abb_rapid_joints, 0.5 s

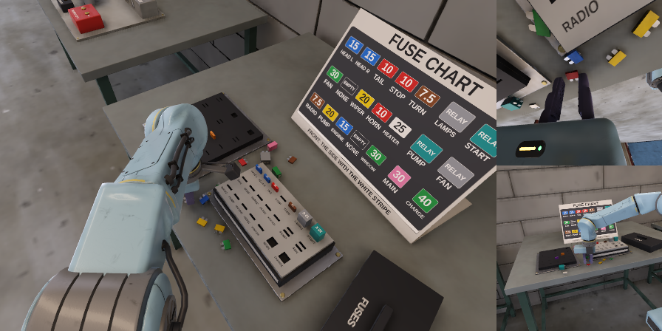R joints -52 28 4 85 -24 81 -129, 369 437 18, -2 0 -100, -31 -95 0, 23. Torso joints 311. Base. Camera 253 67 585, 37 51 -78, 82 -57 2
MoveAbsJ [-51.9,27.7,3.8,84.7,-23.8,80.5,-129.1], vmax, fine, tool0;
g_MoveTo 22.8;
Set_torso [311.3];
Set_base [0.0,0.0,0.0];

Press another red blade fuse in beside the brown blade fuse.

MoveAbsJ [-51.8,28.3,4.0,85.9,-23.1,78.2,-128.1], vmax, fine, tool0;
g_MoveTo 18.9;
